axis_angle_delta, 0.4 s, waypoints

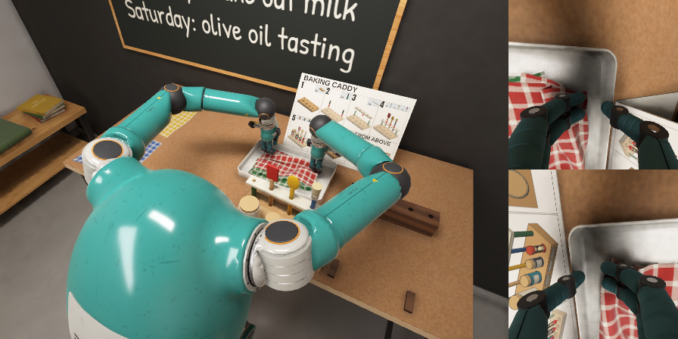R 634 -133 41, 34 0 -94, -94 -4 -34, 20, tips 0 -19 146, 12 17 147, -12 18 147. L 626 61 45, 34 0 -94, 94 3 34, 20, tips 0 19 146, 12 -19 147, -12 -18 147. Base. Camera -195 -326 828, 61 35 -71, 50 -87 0

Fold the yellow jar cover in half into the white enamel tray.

right position: 0.5 0.1 1.8; rotation: 0.03 1.00 -0.01 2.9; gripper: 2.4; thumb: 0.0 -0.4 0.0; index: 0.0 0.4 0.0; middle: 0.0 0.4 0.0
left position: 0.6 0.0 1.9; rotation: 0.04 1.00 0.00 2.6; gripper: 2.3; thumb: 0.0 0.4 0.0; index: 0.0 -0.2 0.0; middle: 0.0 -0.3 0.0
base: 0.0 0.0 0.0
